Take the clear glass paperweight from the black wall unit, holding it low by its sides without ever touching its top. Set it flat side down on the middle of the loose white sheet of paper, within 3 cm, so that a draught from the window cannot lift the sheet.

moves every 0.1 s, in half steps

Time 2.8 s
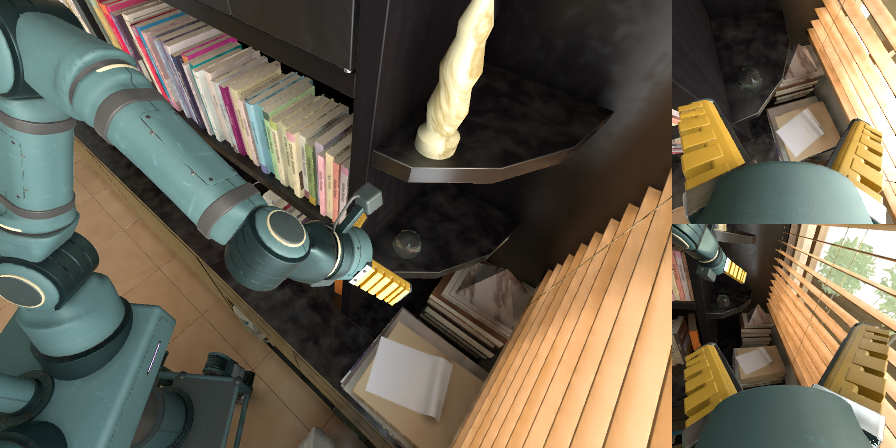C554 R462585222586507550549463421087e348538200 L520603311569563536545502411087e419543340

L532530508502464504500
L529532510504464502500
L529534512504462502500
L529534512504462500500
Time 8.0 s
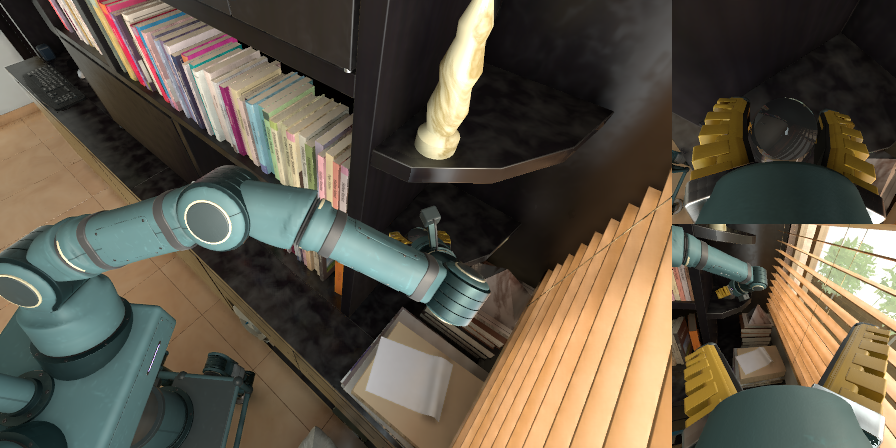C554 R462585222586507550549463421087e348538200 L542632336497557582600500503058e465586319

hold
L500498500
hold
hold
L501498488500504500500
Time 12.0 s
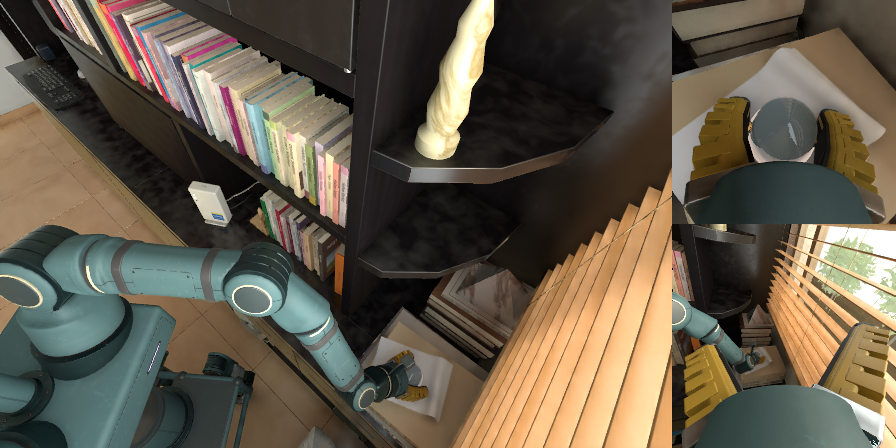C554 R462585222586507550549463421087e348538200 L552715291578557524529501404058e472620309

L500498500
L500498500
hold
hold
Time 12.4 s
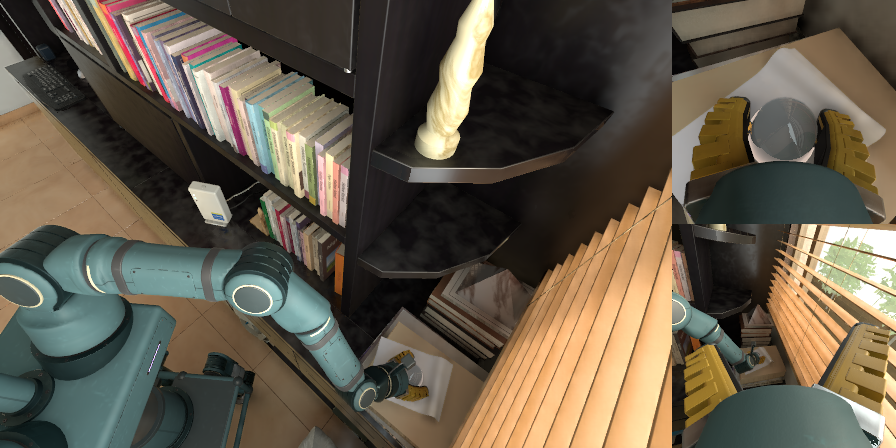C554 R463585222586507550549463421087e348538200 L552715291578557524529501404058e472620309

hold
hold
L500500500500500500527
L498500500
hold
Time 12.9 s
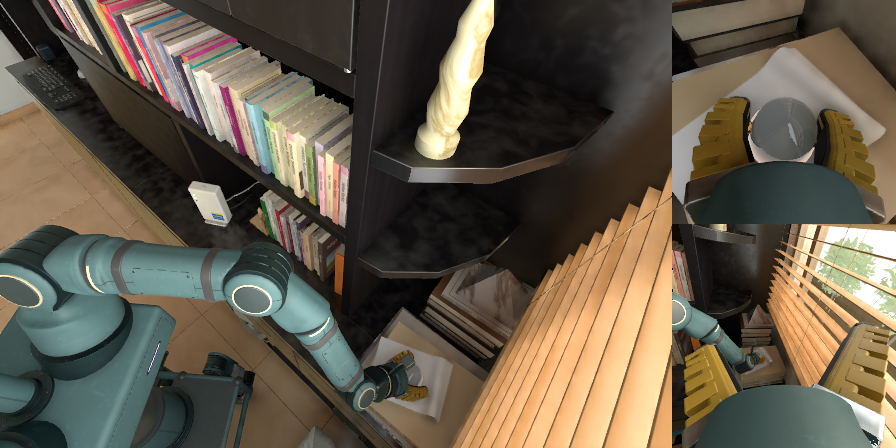C554 R462585222586507550549463421087e348538200 L552715291578557524529501404058e472620309

hold
hold
hold
hold
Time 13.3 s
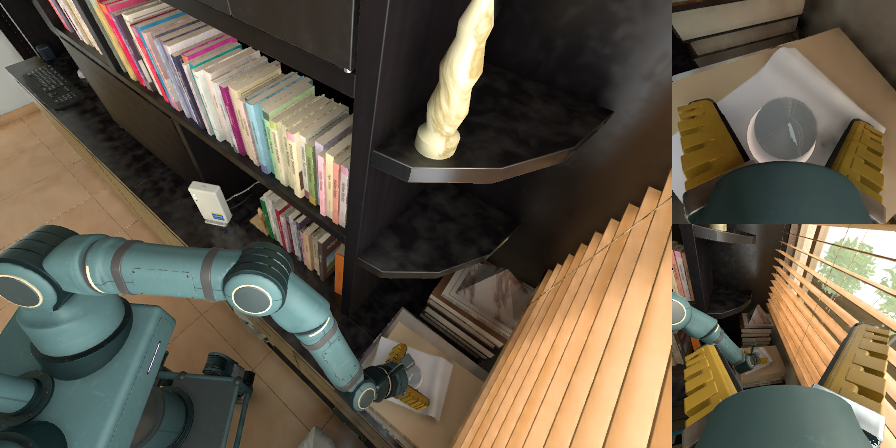C554 R462585222586507550549463421087e348538200 L552715291578557524529501404087e472620309

L494496498
L486488495
L473472490
L457458487
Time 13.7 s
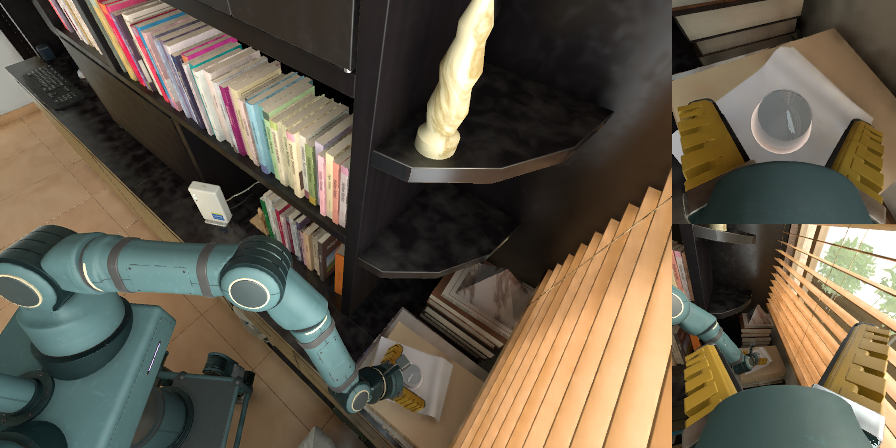C554 R462585222586507550549463421087e348538200 L547711289578557524529501404087e472615310

L449444485
L445438482
L447434483
L453440487
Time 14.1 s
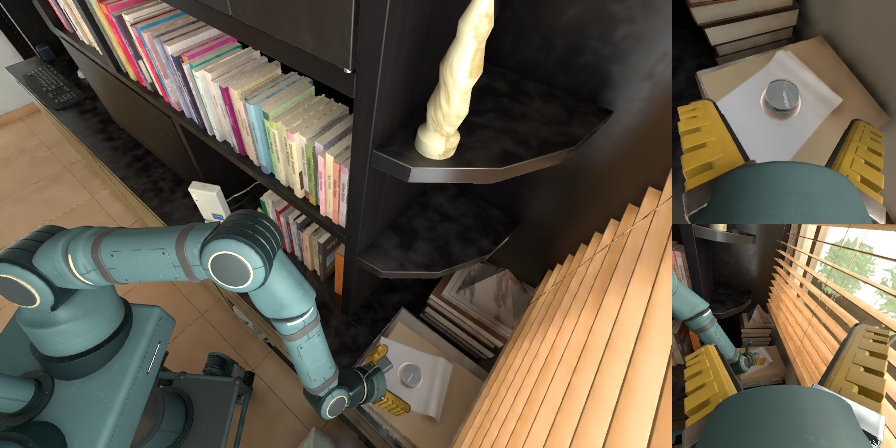C554 R462585222586507550549463421087e348538200 L535697286578557524529500404087e469600311

L465452490
L478468493
L490484495
hold
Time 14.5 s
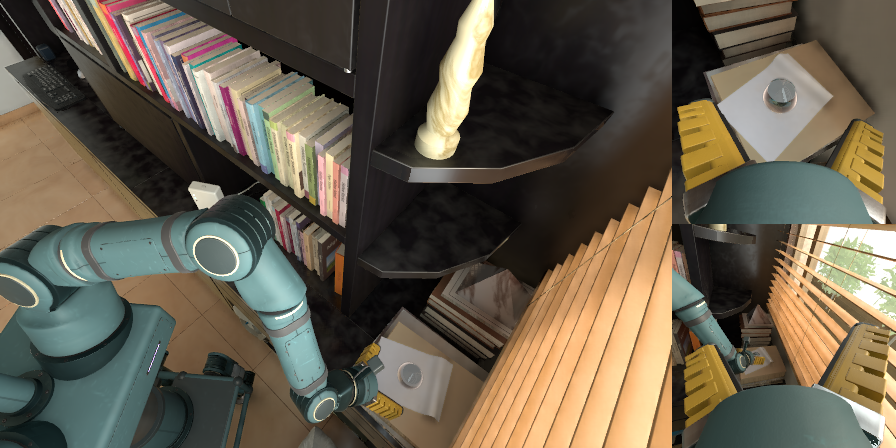C554 R462585222586507550549463421087e348538200 L531691284578557524529501404087e467592312

L500500500
hold
hold
hold
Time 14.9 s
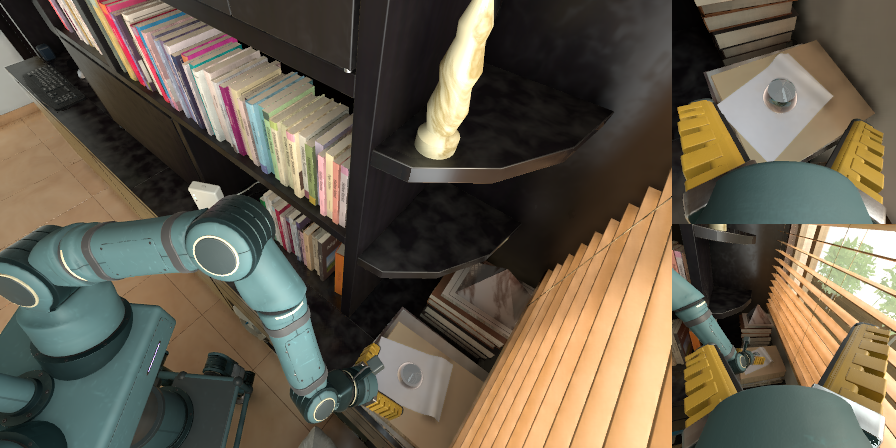C554 R462585222586507550549463421087e348538200 L531691284578557524529501404087e467592312

hold
hold
hold
hold
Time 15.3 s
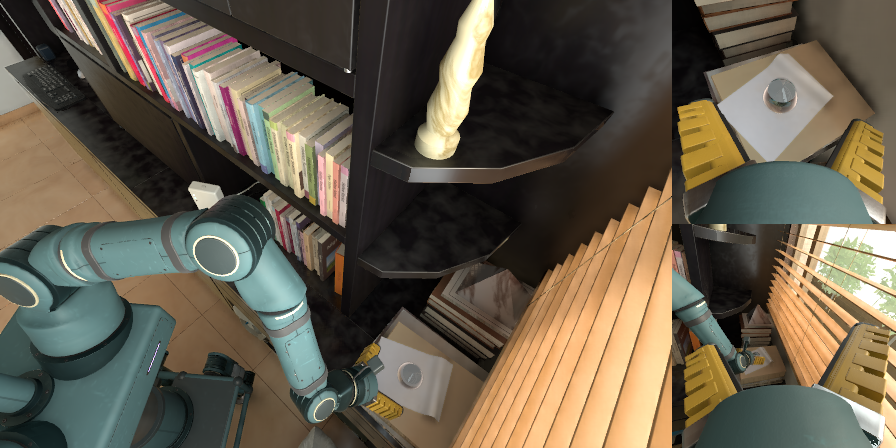C554 R462585222586507550549463421087e348538200 L531691284578557524529501404087e467592312

done
